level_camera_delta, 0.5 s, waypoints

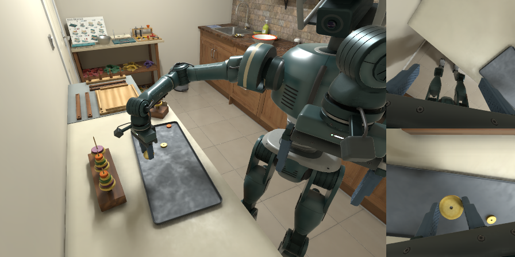R -180 574 650, 3 100 2, -67 1 75, 41. L 211 286 257, 0 100 0, -80 0 60, 110. Base. Camera 690, 0 57 82, 100 0 0

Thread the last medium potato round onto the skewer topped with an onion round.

R381460531488526518498 L500500500
